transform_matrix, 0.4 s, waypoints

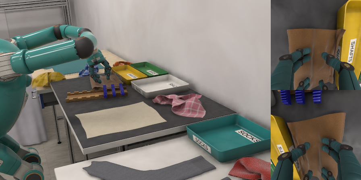R 539 -73 34, 25 -4 -97, -95 17 -26, 30, tips 0 -24 146, 12 23 146, -12 22 147. L 559 35 34, 26 -5 -96, 95 -18 27, 29, tips 0 24 145, 12 -22 146, -12 -22 146. Base. Camera 115 -1749 498, 32 90 -30, 93 -36 -8
right matrix: -0.173 -0.952 0.253 0.539 -0.985 0.168 -0.043 -0.073 -0.001 -0.257 -0.966 0.034; gripper: 0.030; thumb: 0.000 -0.024 0.146; index: 0.012 0.023 0.146; middle: -0.012 0.022 0.147
left matrix: 0.184 0.948 0.262 0.559 0.983 -0.177 -0.048 0.035 0.001 0.266 -0.964 0.034; gripper: 0.029; thumb: 0.000 0.024 0.145; index: 0.012 -0.022 0.146; middle: -0.012 -0.022 0.146
base: 0.000 0.000 0.000

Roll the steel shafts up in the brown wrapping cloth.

right matrix: -0.173 -0.952 0.253 0.536 -0.985 0.168 -0.044 -0.073 -0.001 -0.257 -0.966 0.033; gripper: 0.031; middle: -0.012 0.024 0.146
left matrix: 0.184 0.948 0.262 0.557 0.983 -0.177 -0.048 0.035 0.000 0.266 -0.964 0.033; gripper: 0.031; index: 0.012 -0.025 0.147; middle: -0.012 -0.023 0.147
